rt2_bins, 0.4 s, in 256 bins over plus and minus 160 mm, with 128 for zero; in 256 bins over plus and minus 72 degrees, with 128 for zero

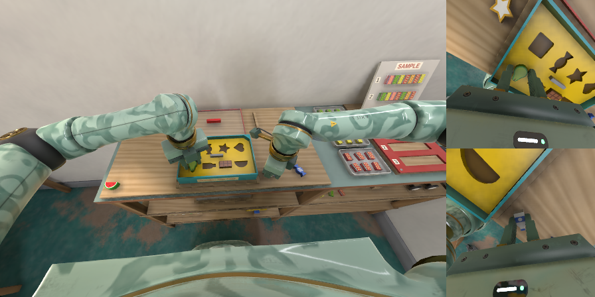R 362 -173 35, 0 0 -100, 85 -53 0, 19. L 394 78 66, 0 0 -100, 38 -92 -1, 33. Base. Camera 159 -5 487, 56 -4 -83, -7 -100 0

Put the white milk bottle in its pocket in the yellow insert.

0 128 128 137 128 128 128 222 128 128 139 128 128 128 179 128 128 128
